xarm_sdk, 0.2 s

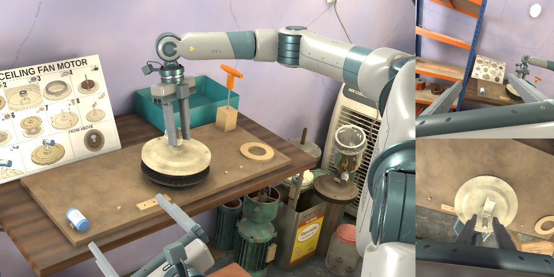R 625 -401 146, -24 11 -97, -41 -91 0, 44. L 501 202 307, 77 -63 -8, -55 -72 43, 128. Base. Camera 190 914 920, 23 -85 -48, -95 -31 10
right.set_servo_cartesian([625.2, -400.9, 146.0, -179.9, 15.1, -23.9])
right.set_gripper_position(289)
left.set_servo_cartesian([501.3, 202.0, 307.2, 100.3, -64.2, 41.5])
left.set_gripper_position(850)
base.move(0.0, 0.0, 0.0)

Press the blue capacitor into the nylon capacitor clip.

right.set_servo_cartesian([626.8, -401.9, 150.1, -179.9, 15.2, -24.0])
left.set_servo_cartesian([502.1, 201.8, 306.8, 100.2, -64.2, 41.5])
